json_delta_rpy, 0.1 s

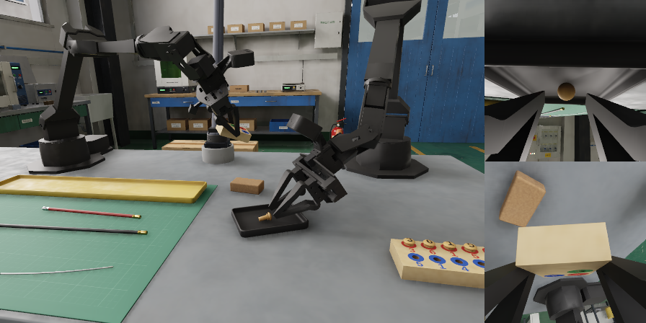R 229 87 140, -38 41 -83, -89 -39 21, 44. L 396 183 25, 24 -78 -57, 96 28 2, 32. Camera 887 186 255, -95 -12 -28, -12 99 -3

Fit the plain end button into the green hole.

{"right": {"position": {"x": -0.2, "y": -0.2, "z": 0.3}, "grip": 0.52}, "left": {"position": {"x": 0.5, "y": -1.1, "z": -2.1}, "rotation": {"roll": 0.2, "pitch": 0.1, "yaw": 0.0}}}
